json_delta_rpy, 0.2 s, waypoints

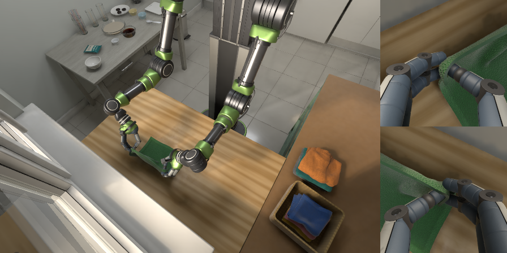R 662 -146 922, 53 35 -77, 56 -83 1, 0, tips 0 -6 143, 12 7 145, -12 7 145. L 663 74 916, 52 -36 -78, -58 -82 0, 0, tips 0 7 143, 12 -5 145, -12 -6 145. Base. Camera 820 407 1833, -40 -35 -85, -57 82 -7

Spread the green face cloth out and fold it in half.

{"right": {"position": {"x": -15.3, "y": 4.2, "z": -2.0}, "rotation": {"roll": 0.1, "pitch": -0.2, "yaw": 0.0}, "thumb": {"thumb_x": 0.0, "thumb_y": 15.1, "thumb_z": -8.0}, "index": {"index_x": 0.0, "index_y": -13.8, "index_z": -6.0}, "middle": {"middle_x": 0.0, "middle_y": -12.1, "middle_z": -5.8}}, "left": {"position": {"x": -16.2, "y": 5.1, "z": 1.3}, "rotation": {"roll": 0.0, "pitch": -0.2, "yaw": -0.1}, "thumb": {"thumb_x": 0.0, "thumb_y": -13.8, "thumb_z": -7.3}, "index": {"index_x": 0.0, "index_y": 13.2, "index_z": -6.7}, "middle": {"middle_x": 0.0, "middle_y": 11.7, "middle_z": -5.7}}, "base": {"forward": 0.1, "left": 0.5, "turn_left": 0.0}}
